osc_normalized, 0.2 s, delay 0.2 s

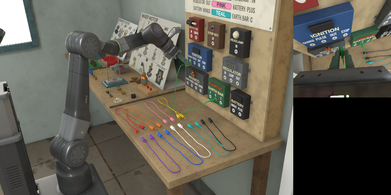R 696 128 1065, 68 -17 -71, -24 -97 0, 13. Base. Camera -46 -1096 1541, 36 83 -42, 91 -42 -6

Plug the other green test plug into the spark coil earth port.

[0.039, 0.076, 0.235, -0.002, 0.002, 0.143, 0.99, 0.000, 0.000, 0.000]
